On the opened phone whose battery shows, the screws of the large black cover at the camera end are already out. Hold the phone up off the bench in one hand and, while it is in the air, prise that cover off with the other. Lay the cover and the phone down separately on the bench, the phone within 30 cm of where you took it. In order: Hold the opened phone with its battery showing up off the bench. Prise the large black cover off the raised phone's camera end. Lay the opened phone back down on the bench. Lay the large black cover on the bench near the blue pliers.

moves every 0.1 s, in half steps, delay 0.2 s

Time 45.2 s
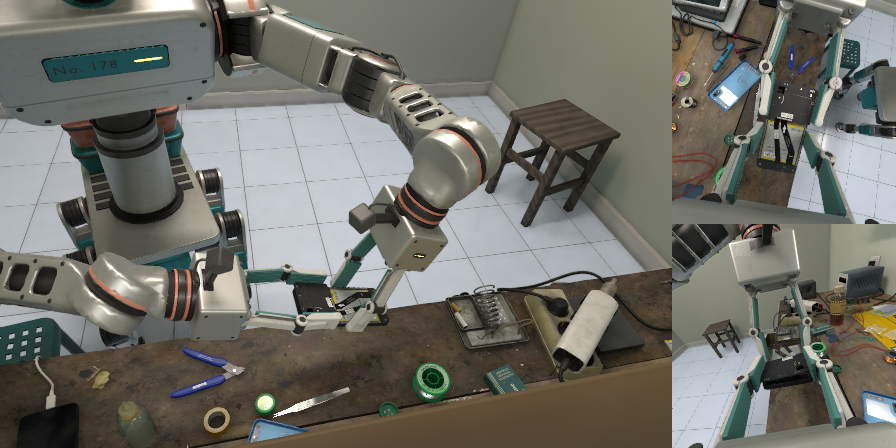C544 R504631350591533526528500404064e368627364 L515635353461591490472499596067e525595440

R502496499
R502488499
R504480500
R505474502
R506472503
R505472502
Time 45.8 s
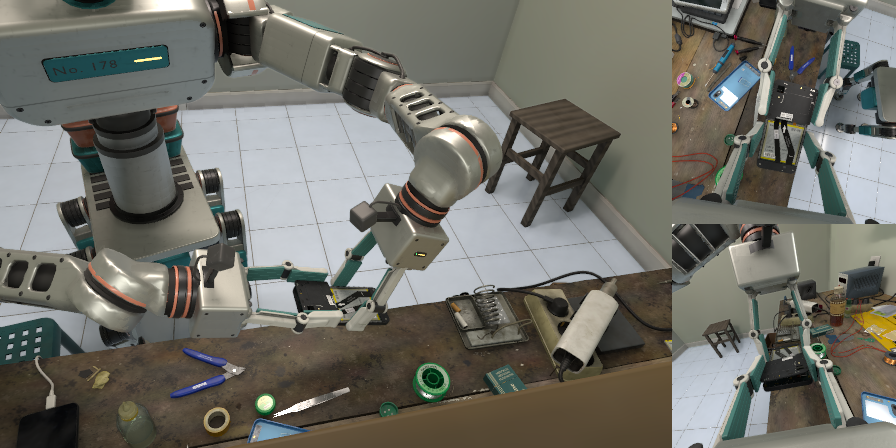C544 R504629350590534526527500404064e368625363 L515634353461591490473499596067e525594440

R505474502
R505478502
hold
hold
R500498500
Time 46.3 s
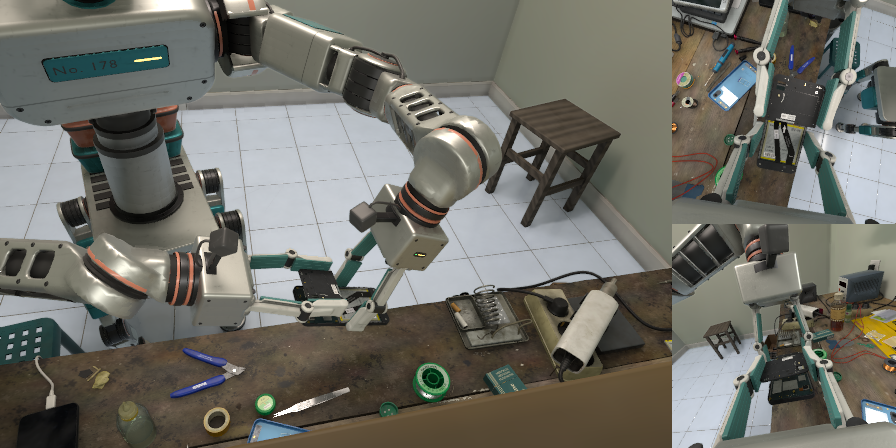C544 R506624351590534526527501404064e370622363 L515635353461591490473499596067e526595440

hold
hold
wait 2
Re494486492
Re484466483
Re482452478
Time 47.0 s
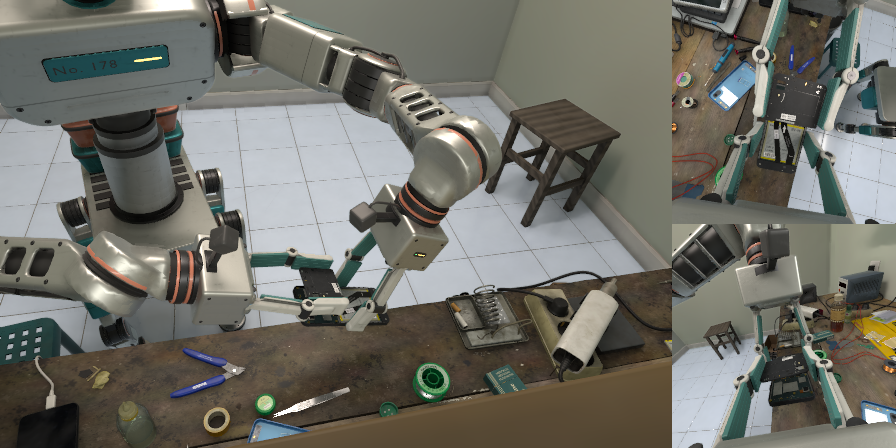C544 R506623350590534526527501404064e370621363 L515635353461591490473499596067e526595440

Re483448480
Re486446482
Re488446486
Re492446489
Re494448492
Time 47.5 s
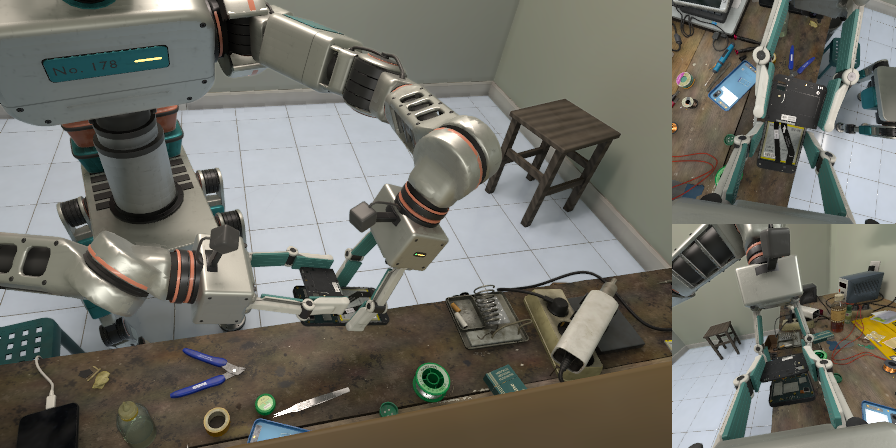C544 R506623351590534526527501404064e367612359 L515635353461591490473499596067e526595440

Re496448493
Re498450496
Re499450498
Re503452501
Re504454503
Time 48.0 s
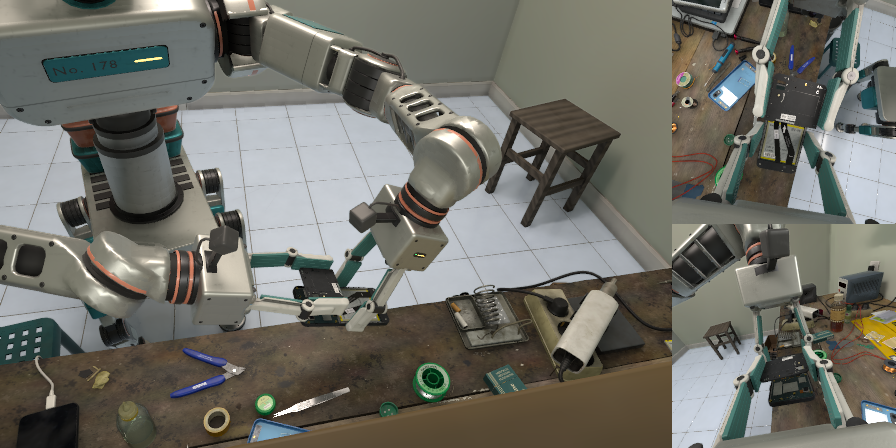C544 R506623351591534526527501404064e365600357 L515635353461591490473499596067e526595440

Re505456504
Re507456505
Re508458507
Re509458509
Re510460511
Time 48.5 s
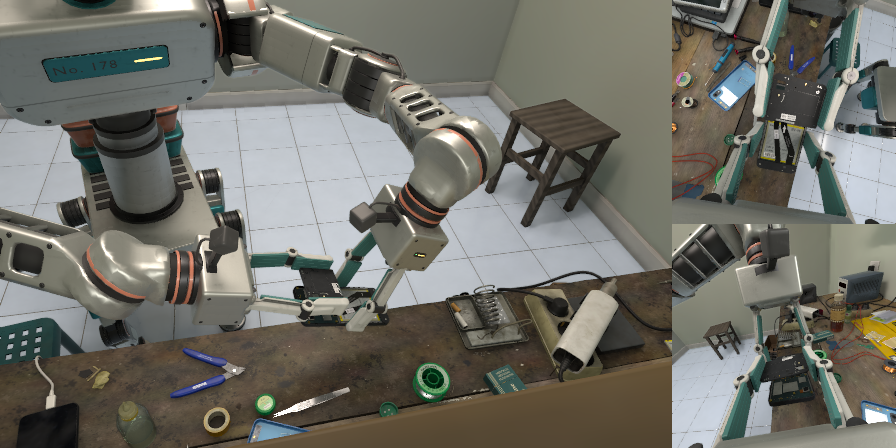C544 R506623351591534526527501404064e366590357 L515635353461591490473499596067e526595440

Re513460511
Re514462513
Re514462513
Re516462517
R497500499e513464516
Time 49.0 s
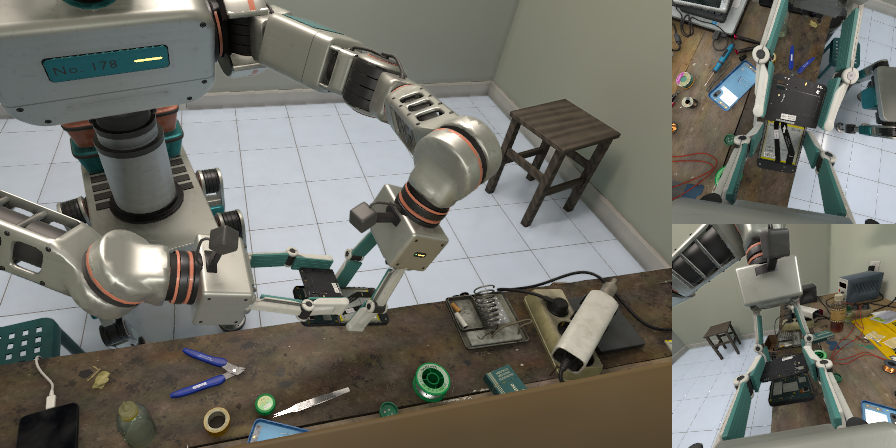C544 R506623351591534526527501404064e369581360 L515635353461591490473499596067e526595440

R491498496500504500500e497472506 L503500501500498500500
R481500494500510500500e477480494 L505504502501498497500
R469502489500518500500 L511508503
R462504488499526498500 L516512505502496495500
R463512490499534498500 L523516509503494492500
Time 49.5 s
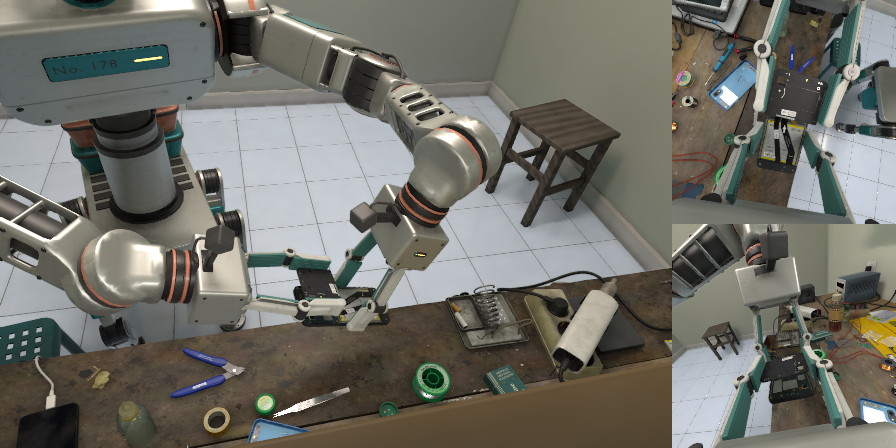C544 R504623350591534524525501403064e369575362 L516635353461592490472499596067e526595440

R470524495500538500500 L528522510503494489500
R481536499500542500500 L535528511505494488500
R490542503500542500500 L541530513504492486500
R495544503499544498500e484622483 L545534513505490484500
R496542500497544499500e499630494 L549536515507490483500
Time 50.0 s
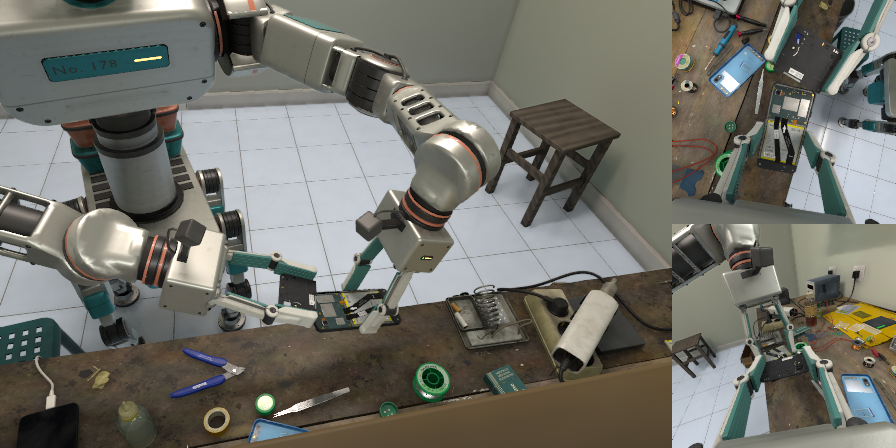C544 R498627348594533500500500400064e356579355 L521639355467594490468499595067e527596442

R496544500497546499500e514624504 L551540516507488483500
R496544500499546498500e528608515 L551540516506488481500
R496544502498546496500e542592523 L550540517504490482500
R496542502498546496500e550582530 L544538515505490484500
R496544502498544496500 L535538511505492488500
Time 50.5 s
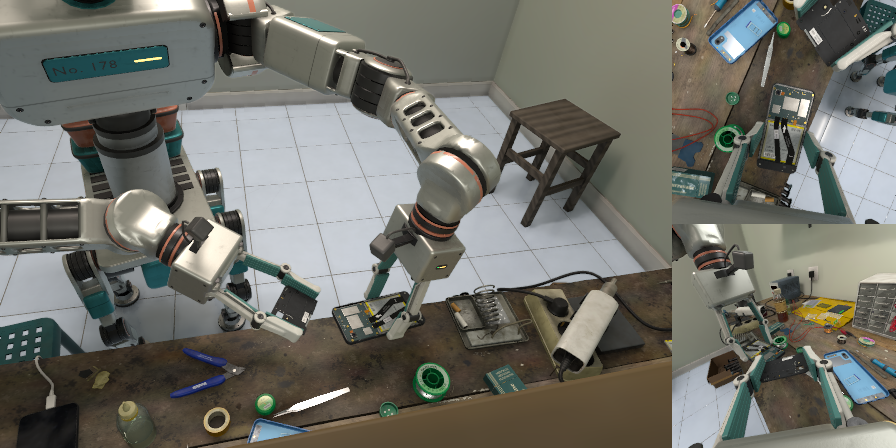C544 R496637349589533468466500406064e356605354 L532648358481598493460499592067e530598444

R497544504499544498500 L524540508504494491500
R496546505497546499500 L514540504
R497544506497546499500 L506538503
R497548506496542497500 L503534501
R496556502496536497500 L500528500
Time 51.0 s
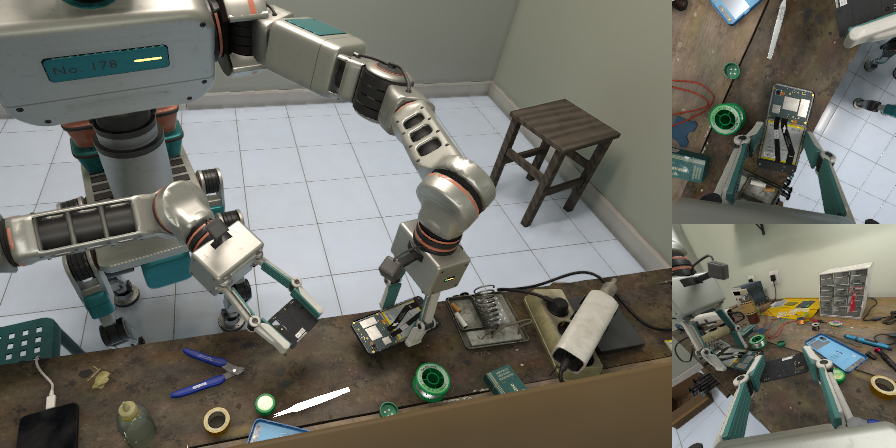C544 R496647349573532440436500423064e368623362 L539657360490599495455500589067e531601446

R499566498493524495500 L499520498
R501568497490512494500 L498514501
R500556500486504491500 L498512501
R500536500486502491500 L500510500
R499518503488500490500 L500506500
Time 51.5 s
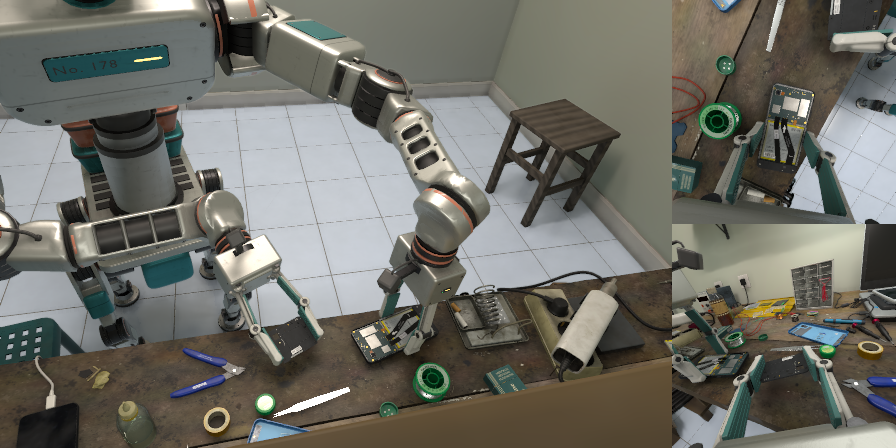C544 R495660350557527423420500440064e378636374 L539663360490599495455500589067e531605446

R500510504492500493500 L500504500
R499506503495498496500
hold
hold
hold
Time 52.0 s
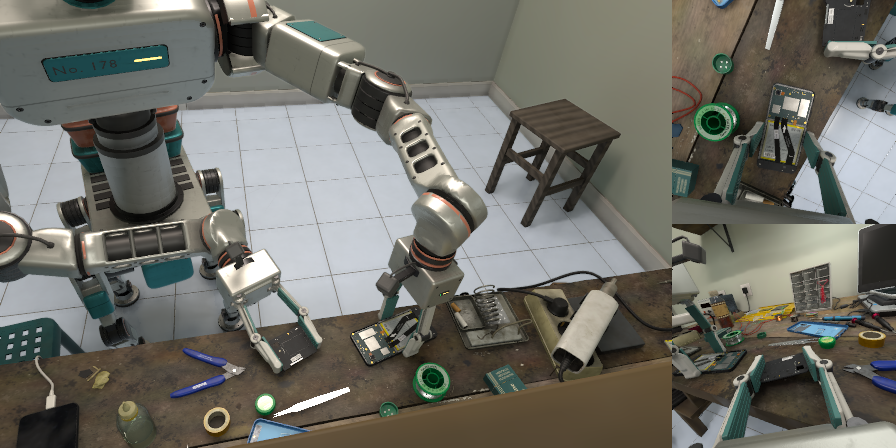C544 R495666350558517421419500441064e378640377 L539665361490599495455500589067e531606446

R500500500500500500512 L500502500500500500515
hold
hold
hold
hold
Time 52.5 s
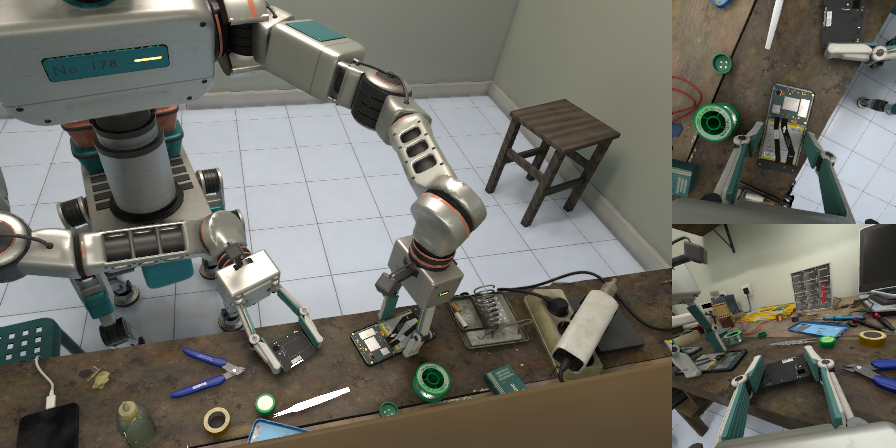C544 R495666350559517421420500440076e378640376 L539665361491599495455500589074e531606446

hold
R500496500 L500496500
R500490500501502502500 L500490500
R498480501504502503500 L500476500
R497464506506500503500e500480487 L503458501499500503500
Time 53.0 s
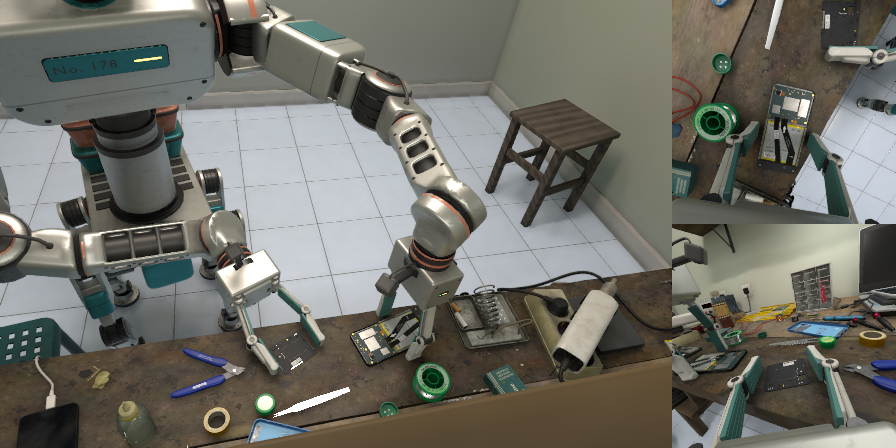C544 R495666350559517421420500440076e377640376 L539665361491599495455500589082e531606446

R493450508510500506500 L506444503498500505500
R490436512515500510500 L516430510495500512500
R490428515516500514500 L524422512490500516500
R488428515516500514500 L530422514490500519500
R490440515515500512500 L526432511491500518500
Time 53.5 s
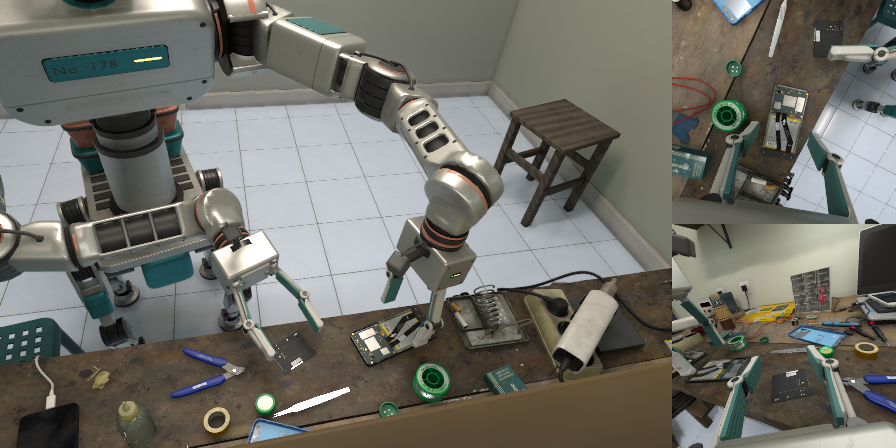C544 R494656352557526422419501441076e377636374 L541654361486599493455500589082e532601447

R494458510511500508500 L518450509494500514500
R497472506507500505500 L513468507496500509500
R499486503 L506484503
hold
hold
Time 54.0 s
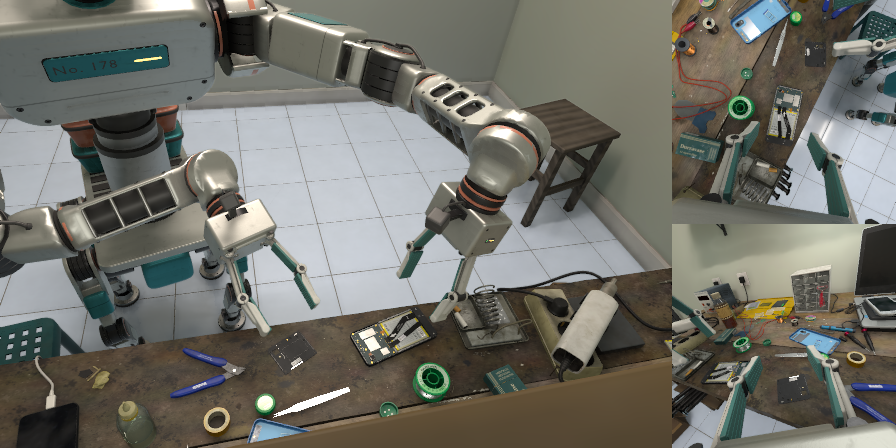C544 R492644354555537425420500440076e378632372 L546641364475596488455500589082e534594450

hold
hold
hold
L500500500
hold
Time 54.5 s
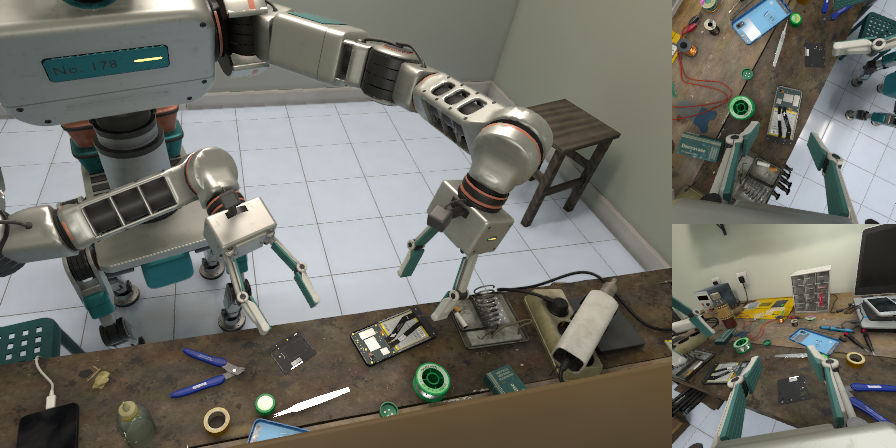C544 R492644354555537425420500441076e378632372 L546641364475596487455500589082e534594450

hold
hold
hold
hold
hold
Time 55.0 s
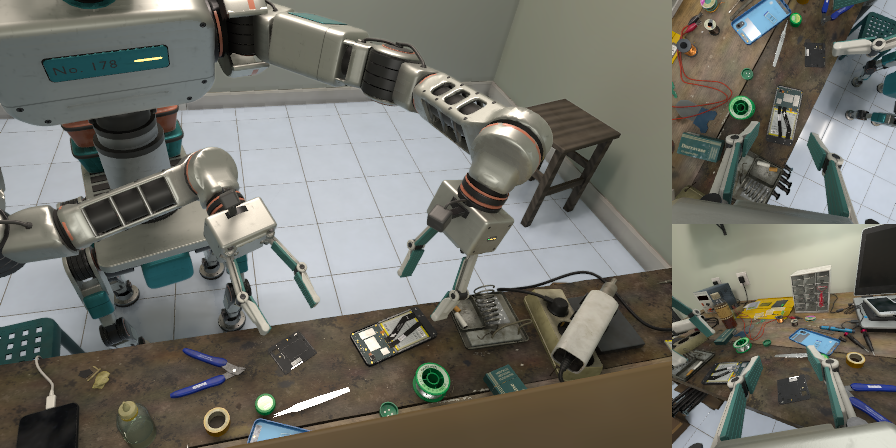C544 R492644354555537425420500441076e378632372 L546641364475596487455500589082e534594450

done
